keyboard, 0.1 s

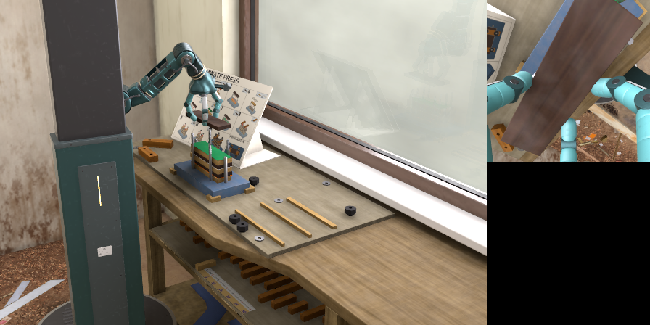R -142 683 2126, 0 100 1, -77 0 -64, 63, tips 0 -51 152, 31 18 151, -28 16 151. Base. Camera 926, 0 37 93, 100 0 0

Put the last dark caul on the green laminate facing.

> x15 B 0 0 -2.0
